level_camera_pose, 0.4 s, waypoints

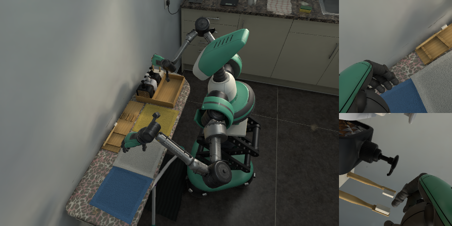R -122 948 1315, 8 34 94, -99 -4 10, 14, tips 15 27 124, 15 68 126, 6 43 74, -10 40 66, -21 39 60. L -198 887 544, -1 100 0, 95 1 -30, 59, tips 15 -10 124, 21 -84 125, 4 -84 125, -12 -84 122, -28 -86 109. Base. Camera 1903, -4 76 65, 100 5 0
R469737579508534594401496510014t500500500i500500500m500500500r500500500l500500500 L450722386499600500595501470059t500500500i500500500m500500500r500500500l500500500 B500500500

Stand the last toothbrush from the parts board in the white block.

R469726566506540591401494509008t501505499i501493498m500501499r500501499l500500499 L451722386499600500595501470060t500499500i500501500
